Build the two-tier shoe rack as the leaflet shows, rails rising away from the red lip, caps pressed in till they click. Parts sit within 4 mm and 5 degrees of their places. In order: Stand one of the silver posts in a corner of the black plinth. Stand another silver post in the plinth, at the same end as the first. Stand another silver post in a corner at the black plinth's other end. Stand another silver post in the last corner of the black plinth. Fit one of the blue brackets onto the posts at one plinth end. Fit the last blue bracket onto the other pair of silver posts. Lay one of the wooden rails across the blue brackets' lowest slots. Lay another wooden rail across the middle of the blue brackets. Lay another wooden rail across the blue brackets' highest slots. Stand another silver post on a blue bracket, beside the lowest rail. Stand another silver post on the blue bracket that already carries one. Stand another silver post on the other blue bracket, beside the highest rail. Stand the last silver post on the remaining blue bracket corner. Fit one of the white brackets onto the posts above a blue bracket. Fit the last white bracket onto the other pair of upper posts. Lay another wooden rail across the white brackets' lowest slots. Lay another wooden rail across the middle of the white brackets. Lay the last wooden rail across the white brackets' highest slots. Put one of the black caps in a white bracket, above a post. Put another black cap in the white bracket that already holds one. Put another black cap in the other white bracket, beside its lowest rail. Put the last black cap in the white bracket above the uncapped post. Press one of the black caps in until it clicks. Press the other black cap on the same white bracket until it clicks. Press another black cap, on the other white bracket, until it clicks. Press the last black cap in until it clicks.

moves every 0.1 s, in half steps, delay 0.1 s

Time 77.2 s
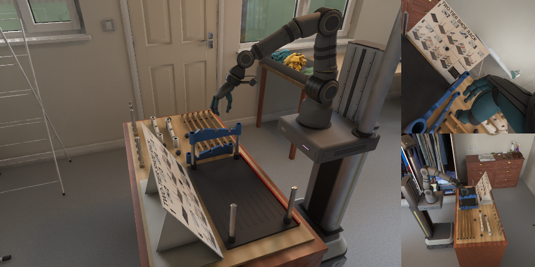C532 R518619480505600500407504464030t513518604i520561605m505561605e611540499

hold
hold
hold
R499502503
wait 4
B504500500
B517501499
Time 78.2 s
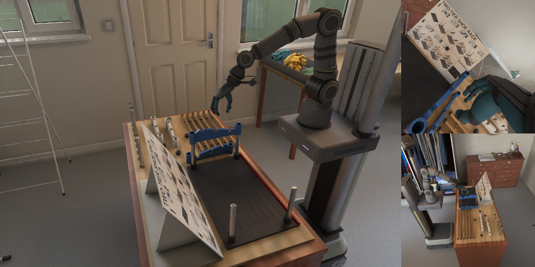C532 R518619480505600500407504464030t513518604i520561605m505561605e611540499

B533503499
B545504499
B546505499
B538504499
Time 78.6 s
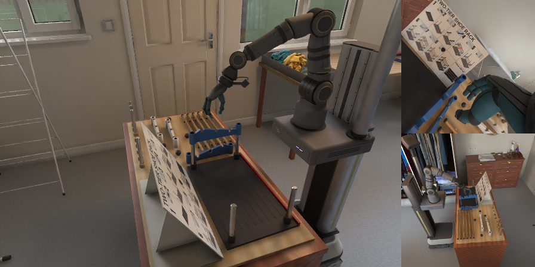C532 R508619476505600500407504464030t513518604i520561605m505561605e600540494

B521502499
hold
hold
hold
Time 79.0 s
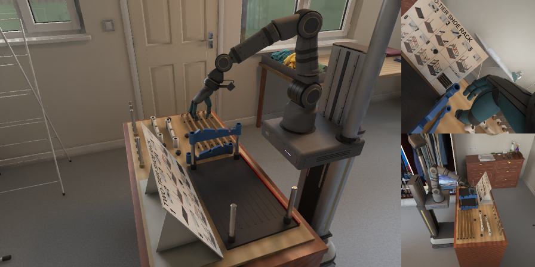C532 R498619472505600500407505464030t513518604i520561605m505561605e591540491

hold
hold
hold
R497504508500492500500m500499500
